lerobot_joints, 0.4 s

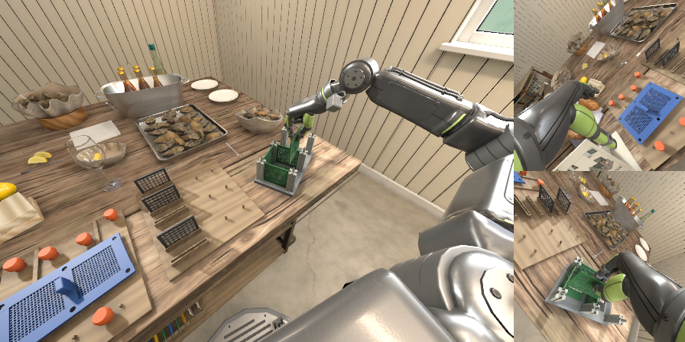R joints 98 78 -85 103 100 -63 -10, 477 -343 216, 4 0 -100, 82 57 4, 0, tips 14 39 124, 23 52 126, 6 53 125, -10 43 56, -22 41 51. L joints 112 93 -71 118 -87 93 -154, 353 412 324, 1 -1 -100, -100 0 -1, 96, tips 15 12 123, 21 -106 124, 4 -106 125, -13 -107 122, -28 -104 102. Torso joints 334. Base. Camera 94 -34 545, 64 -30 -71, -42 -91 0
{"right_j1.pos": 98.3, "right_j2.pos": 77.6, "right_j3.pos": -85.5, "right_j4.pos": 103.3, "right_j5.pos": 99.8, "right_j6.pos": -63.1, "right_j7.pos": -10.0, "right_grip.pos": 0, "right_thumb_x.pos": 14.5, "right_thumb_y.pos": 38.6, "right_thumb_z.pos": 123.8, "right_index_x.pos": 23.2, "right_index_y.pos": 51.5, "right_index_z.pos": 125.6, "right_middle_x.pos": 5.8, "right_middle_y.pos": 53.0, "right_middle_z.pos": 124.8, "right_ring_x.pos": -10.1, "right_ring_y.pos": 43.3, "right_ring_z.pos": 55.8, "right_little_x.pos": -21.9, "right_little_y.pos": 41.4, "right_little_z.pos": 51.0, "left_j1.pos": 112.3, "left_j2.pos": 92.7, "left_j3.pos": -70.8, "left_j4.pos": 118.0, "left_j5.pos": -87.1, "left_j6.pos": 93.1, "left_j7.pos": -154.3, "left_grip.pos": 100, "left_thumb_x.pos": 15.0, "left_thumb_y.pos": 12.0, "left_thumb_z.pos": 123.1, "left_index_x.pos": 21.1, "left_index_y.pos": -105.6, "left_index_z.pos": 124.2, "left_middle_x.pos": 4.0, "left_middle_y.pos": -106.2, "left_middle_z.pos": 125.3, "left_ring_x.pos": -12.6, "left_ring_y.pos": -106.9, "left_ring_z.pos": 121.5, "left_little_x.pos": -28.2, "left_little_y.pos": -104.4, "left_little_z.pos": 102.2, "t1.pos": 334.0, "forward.pos": 0.0, "left.pos": 0.0, "turn_left.pos": 0.0}

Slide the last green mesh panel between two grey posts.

{"right_j1.pos": 95.2, "right_j2.pos": 80.7, "right_j3.pos": -85.8, "right_j4.pos": 101.2, "right_j5.pos": 102.9, "right_j6.pos": -61.4, "right_j7.pos": -17.7, "right_grip.pos": 0, "right_thumb_x.pos": 16.9, "right_thumb_y.pos": 57.1, "right_thumb_z.pos": 116.9, "right_index_x.pos": 20.6, "right_index_y.pos": 40.4, "right_index_z.pos": 120.8, "right_middle_x.pos": 5.5, "right_middle_y.pos": 45.0, "right_middle_z.pos": 120.9, "right_ring_x.pos": -10.3, "right_ring_y.pos": 43.6, "right_ring_z.pos": 55.6, "right_little_x.pos": -21.5, "right_little_y.pos": 41.4, "right_little_z.pos": 51.0, "left_j1.pos": 112.3, "left_j2.pos": 92.7, "left_j3.pos": -70.8, "left_j4.pos": 118.0, "left_j5.pos": -87.2, "left_j6.pos": 93.1, "left_j7.pos": -154.3, "left_grip.pos": 100, "left_thumb_x.pos": 15.0, "left_thumb_y.pos": 12.0, "left_thumb_z.pos": 123.1, "left_index_x.pos": 21.1, "left_index_y.pos": -105.6, "left_index_z.pos": 124.2, "left_middle_x.pos": 4.0, "left_middle_y.pos": -106.2, "left_middle_z.pos": 125.3, "left_ring_x.pos": -12.6, "left_ring_y.pos": -106.9, "left_ring_z.pos": 121.5, "left_little_x.pos": -28.2, "left_little_y.pos": -104.4, "left_little_z.pos": 102.2, "t1.pos": 334.0, "forward.pos": 0.1, "left.pos": 0.0, "turn_left.pos": 0.0}
